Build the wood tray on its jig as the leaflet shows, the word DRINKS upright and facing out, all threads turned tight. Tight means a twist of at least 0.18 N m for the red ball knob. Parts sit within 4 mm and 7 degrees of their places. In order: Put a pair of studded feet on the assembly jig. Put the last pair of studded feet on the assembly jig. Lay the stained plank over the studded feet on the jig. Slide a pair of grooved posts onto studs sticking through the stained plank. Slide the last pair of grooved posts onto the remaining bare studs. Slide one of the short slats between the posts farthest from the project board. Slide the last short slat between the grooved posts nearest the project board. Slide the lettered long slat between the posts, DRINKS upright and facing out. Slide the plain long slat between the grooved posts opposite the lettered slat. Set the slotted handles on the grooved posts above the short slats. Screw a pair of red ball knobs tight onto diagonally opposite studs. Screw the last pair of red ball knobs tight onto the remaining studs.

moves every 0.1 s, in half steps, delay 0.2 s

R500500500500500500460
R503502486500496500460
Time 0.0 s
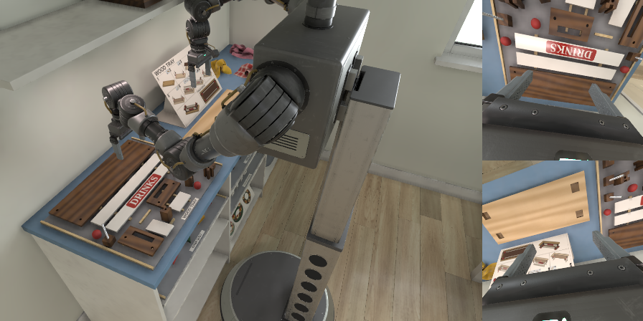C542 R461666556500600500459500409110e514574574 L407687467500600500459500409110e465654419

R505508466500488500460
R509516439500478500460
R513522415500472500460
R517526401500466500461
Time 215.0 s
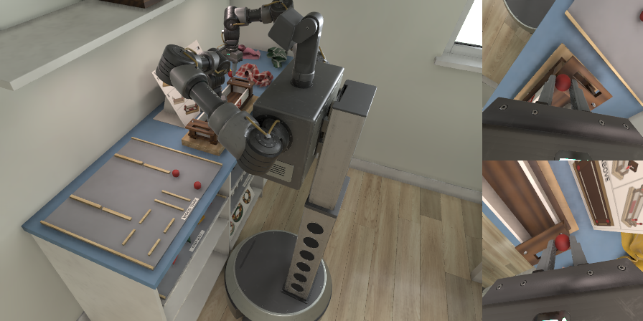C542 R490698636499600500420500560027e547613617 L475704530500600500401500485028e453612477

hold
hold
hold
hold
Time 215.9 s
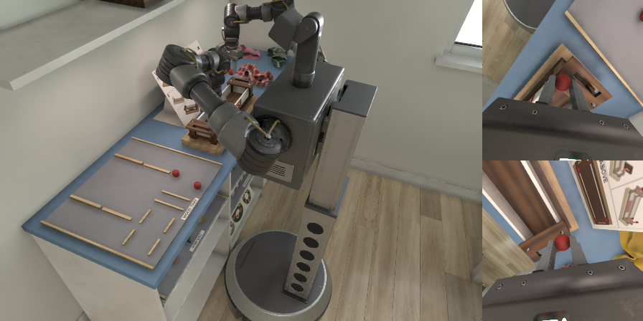C542 R491696636499600500420500560027e547611616 L475704530500600500401500485028e453612477

R504534496
R502528498
R500522500
R500518500
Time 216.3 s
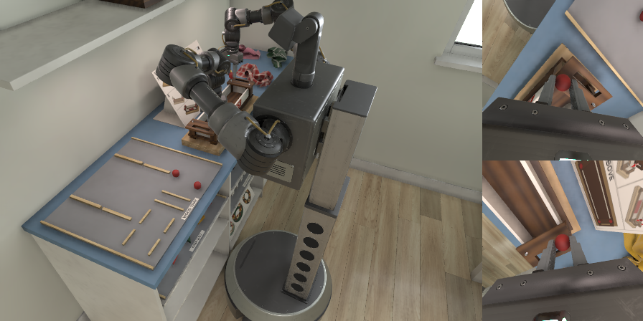C542 R491700636500600500420500560027e547614617 L475704530500600500401500485028e453612477

hold
R500510498
hold
hold
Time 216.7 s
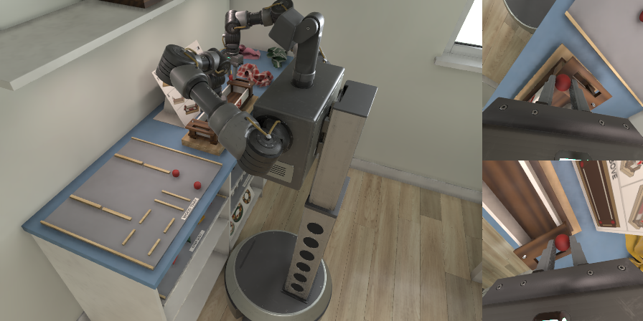C542 R491703636499600500420499560027e547615617 L476704530500600500401500485028e453612477

R500492500
R498474502
R496460502
R498460500
R500474498
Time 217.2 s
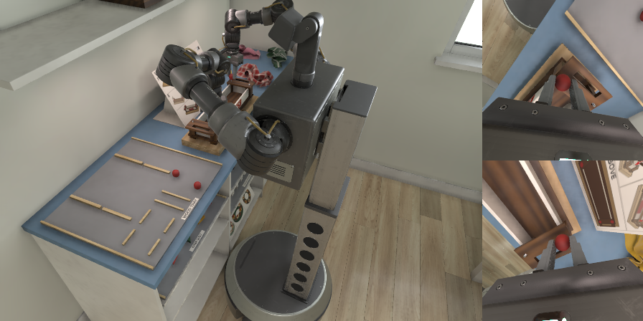C542 R491701636499600500420500560027e547614617 L475704530500600500401500485028e453612477

hold
hold
hold
hold
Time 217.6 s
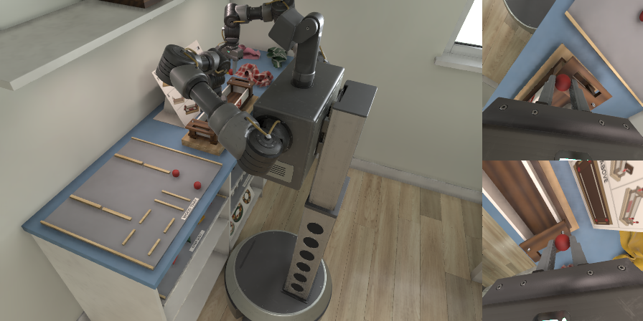C542 R491695636499600500420500560027e547612616 L475704530500600500401500485028e453612477

R500498500
hold
hold
hold
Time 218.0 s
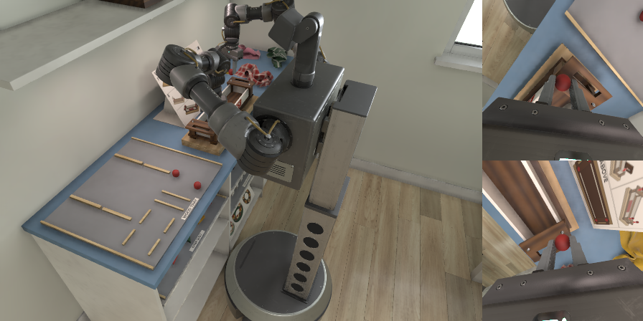C542 R491696636499600500420500560027e547612616 L475704530500600500401500485028e453612477

R500514498
R498528498502498500500
R498530500
R498526500
R500522500
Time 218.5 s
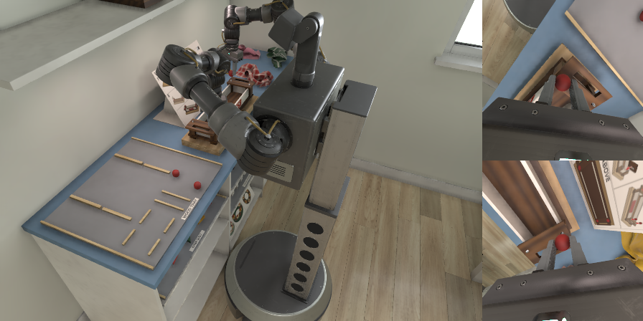C542 R491698636500600500420500560027e547613617 L475704530500600500401500485028e453612477

R502516500e496502500
R500508498
R500504498
hold
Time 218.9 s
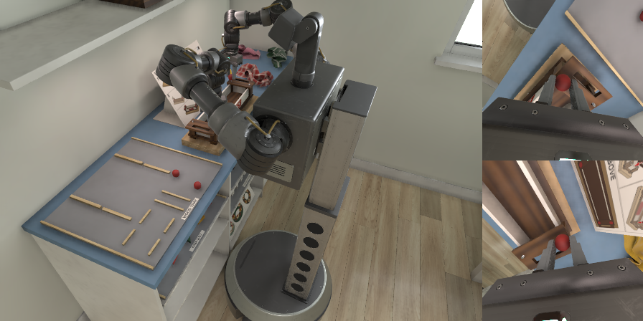C542 R490703636500600500420499560027e546615617 L475704530500600500401500485028e453612477

hold
hold
R500502500 L500502500
R500504500500508500500 L500504500500508500500
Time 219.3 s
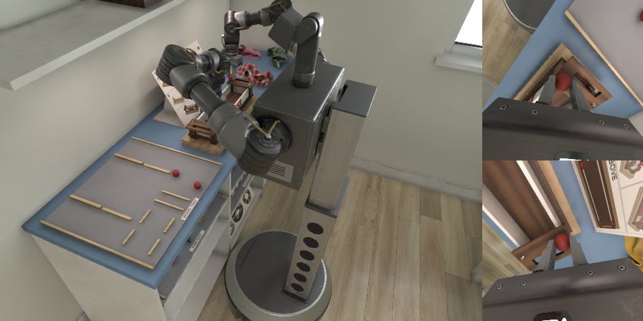C542 R490704636500600500420500560027e546615617 L475704530500600500401500485028e453612477

R500504500500546500500 L500504500500544500500e508486501
R500504500500588500500 L500502500500582500500
R502504500500610500500 L502502500500602500500
R502504500500614500500 L502502500500606500500e516474503
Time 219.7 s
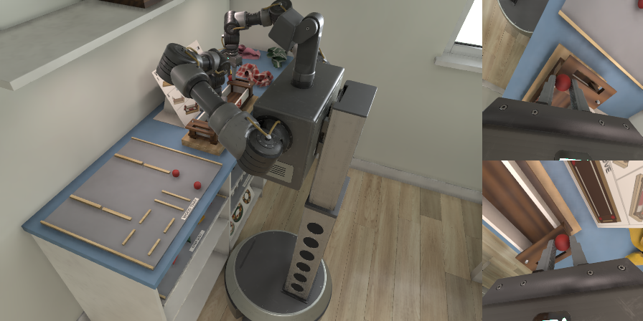C542 R490704636500600500434500575027e546616617 L475704530500600500400500506028e453611477

R500504500500618500500 L502502500500608500500
R500504500500616500500e502510502 L500502500500606500500
R500504498500616500500e500502500 L500502498500606500500
R500504498502616500500 L500502498500608500500
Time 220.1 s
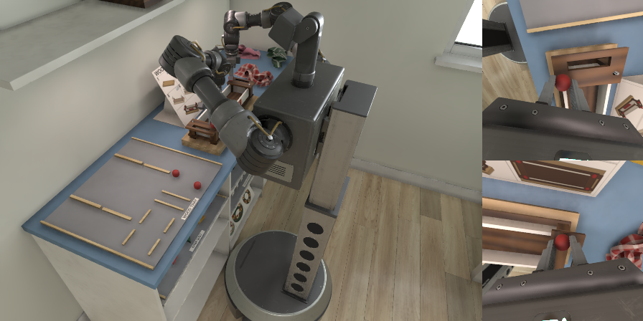C542 R490704636500600501510499599027e547619618 L476704530500600500432500573028e457605478

R500504498500618500500e498500500 L500502500500608500500e510490503
R500504500500618500500 L500502500500606500500
R500504500500616500500e498502500 L500502498500606500500e500502500
R500504500500616500500e498494498 L500502498500608500500
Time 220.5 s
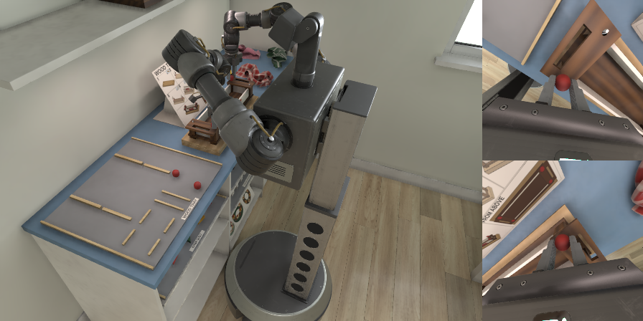C542 R491704636500600501580499560027e547620618 L476704530500600500502500600028e459601478

R500504500500616500500 L500502500500608500500e496504500
R498504500500616500500e496502500 L500502500500608500500
R498504500500616500500 L498502500500606500500e496504500
R498504500500616500500e500504500 L498502500500608500500e492508497
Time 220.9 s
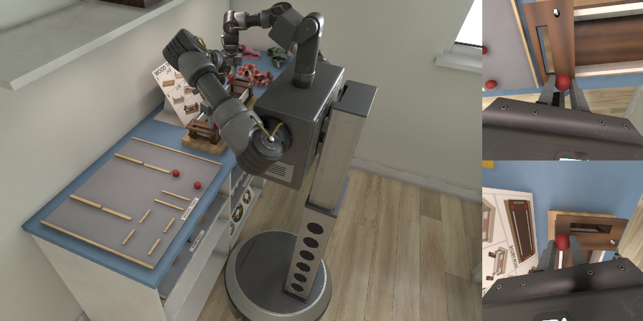C542 R490704636501600501598500481027e546619618 L476704529500600500572500570028e460601478

R500502500500616502500e500498500 L498502500500606500500e494506497
R500502500500618502500 L498502500500608500500e498502500
R498502500500616500500e500498500 L500502500500606500500e502498500
R498502500500614500500 L500502500500606500500e500500500
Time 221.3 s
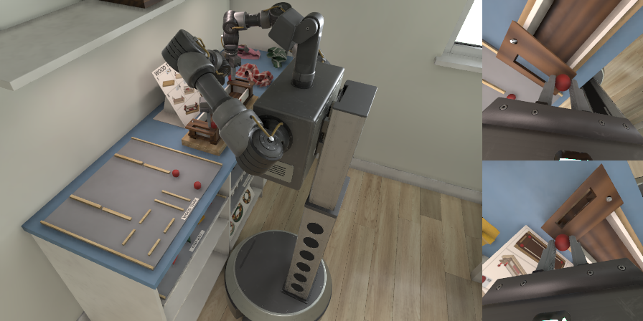C542 R490704636501600500552500415027e546619618 L475705529500600500600500500028e459601478

R498502500502614500500e500498500 L498502500500606500500e500500500
R500502502502616502500e502498500 L498502500500608500500e496506500
R500502502500616502500 L500500500500608500500
R500502502500616502500e502502500 L500500502500608500500e498502500
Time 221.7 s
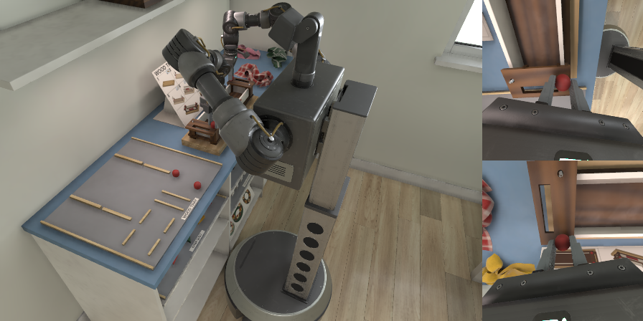C542 R490704636501600500483500402027e546620618 L475705529500600500578500438028e460601478

R500502502500616500500 L500500502500608500500e498504502
R500502500500606500500 L500500502500606500500e496506500
R500502500502568500500 L500500502500606500500
R500502500500528500500 L500500502500600500500
